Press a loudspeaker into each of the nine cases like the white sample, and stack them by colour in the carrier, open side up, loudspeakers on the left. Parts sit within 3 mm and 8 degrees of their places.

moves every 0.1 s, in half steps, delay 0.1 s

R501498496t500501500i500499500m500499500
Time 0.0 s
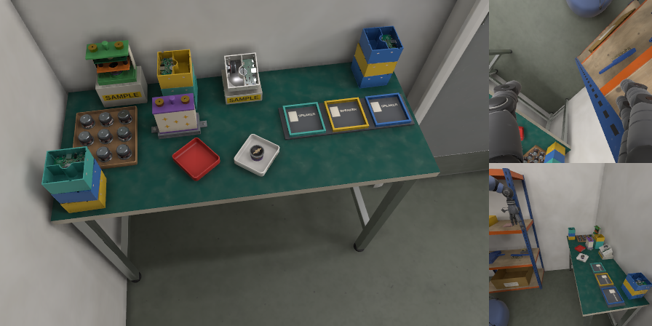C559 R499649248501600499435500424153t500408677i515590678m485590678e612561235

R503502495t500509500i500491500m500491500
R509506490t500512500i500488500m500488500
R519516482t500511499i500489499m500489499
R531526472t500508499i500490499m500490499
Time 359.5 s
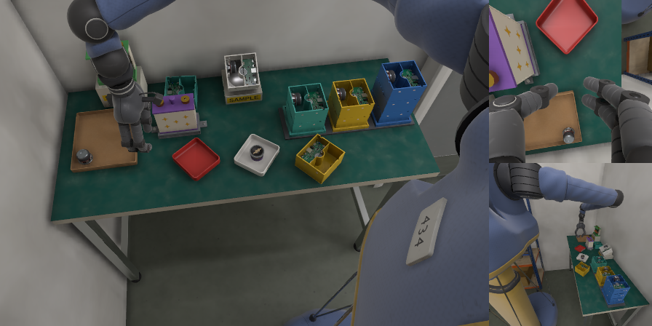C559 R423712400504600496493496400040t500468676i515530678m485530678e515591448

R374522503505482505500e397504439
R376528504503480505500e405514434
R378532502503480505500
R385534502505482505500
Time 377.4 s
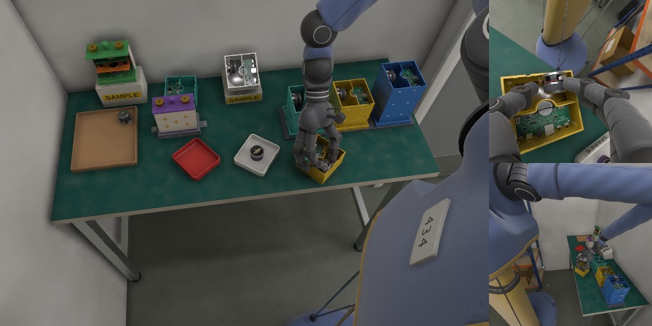C559 R544729389506580440422467447054t500436676i515498671m485527678e608575458

Rt500502502i500503500
Rt500503501i500505500
Rt500502499
R500498498i500503499
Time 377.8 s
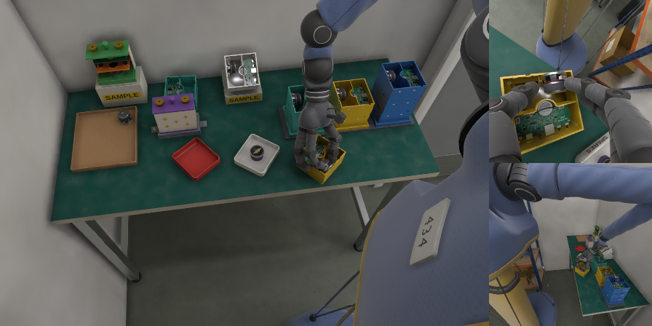C559 R544729390507580440422467447054t500438678i515501671m485527678e608575458

Ri500500499
Ri500498500
hold
R502488499
R502474499
R503460497501494504500
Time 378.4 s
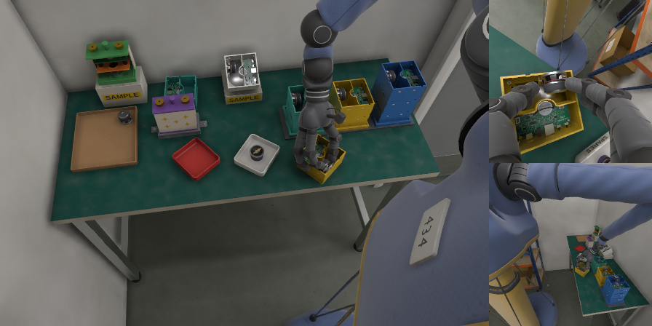C559 R544728390506580440422467447053t500438676i515500671m485527678e609575458

R503450497504486511500
R506452501506472520500
R510462502507458530500
R513478505509442539500e527482492
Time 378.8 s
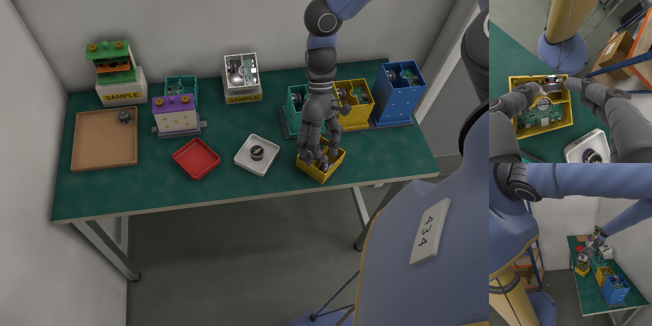C559 R545720390506582443430462439053t500438676i515500671m485527678e615570457

R517490506512428544500e524486493
R517496506512422546500e520486494
R517498506512420544500e520486494
R517496506515418542500e520486492
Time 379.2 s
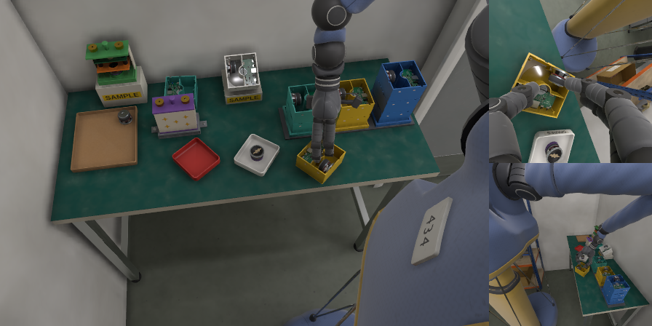C559 R548717392505587452481453414053t500438676i515500671m485527678e620566455

R517496506515416541500e522486493
R518496504514416536500
R517498506515414534500
R519498507515414532500
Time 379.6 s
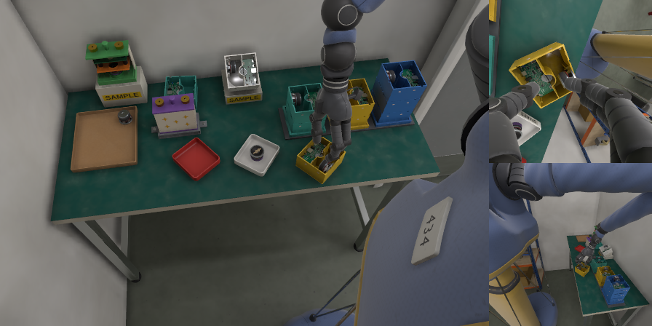C559 R551717394504593463547466418053t500438676i515500671m485527678e623563454

R519498507516412528500
R518498504516412526500
R517498506517412523500e512494495
R517498506516410520500e512494495
